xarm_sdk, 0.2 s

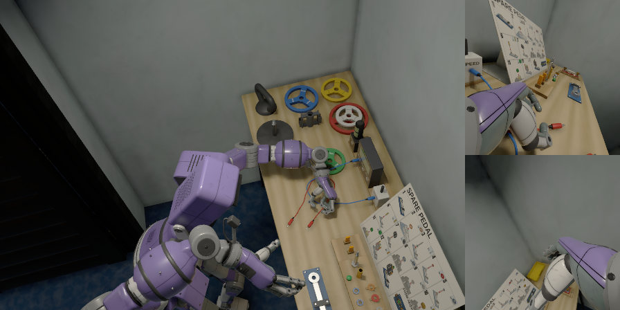R 383 -129 1464, 58 53 -62, 63 -77 -7, 96, tips 15 -12 123, 21 106 124, 4 106 125, -13 107 122. L 405 308 889, -34 -71 -62, -90 44 -1, 14, tips 17 -27 107, 17 -67 107, 6 -43 74, -10 -40 66. Base. Camera 484 -520 2575, -23 51 -83, 96 24 -13
right.set_servo_cartesian([382.6, -128.6, 1464.4, -173.5, -51.4, 34.3])
right.set_gripper_position(850)
right.move_thumb(14.9, -12.0, 123.1)
right.move_index(21.1, 105.6, 124.2)
right.move_middle(3.9, 106.3, 125.3)
right.move_ring(-12.5, 106.7, 121.6)
left.set_servo_cartesian([405.3, 308.0, 888.9, -179.2, -51.9, -116.5])
left.set_gripper_position(120)
left.move_thumb(17.0, -26.8, 106.8)
left.move_index(17.2, -67.4, 107.5)
left.move_middle(6.4, -43.3, 73.8)
left.move_ring(-10.0, -40.3, 65.6)
base.move(0.0, 0.0, 0.0)

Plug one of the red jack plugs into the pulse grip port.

right.set_servo_cartesian([382.6, -128.6, 1464.4, -173.5, -51.4, 34.2])
left.set_servo_cartesian([403.2, 301.8, 886.2, -179.5, -48.6, -115.8])
left.set_gripper_position(124)
left.move_thumb(16.9, -26.9, 106.8)
left.move_index(17.0, -67.3, 107.4)
left.move_middle(6.4, -43.3, 74.0)
left.move_ring(-10.0, -40.0, 64.9)
base.move(0.2, 0.1, 0.0)
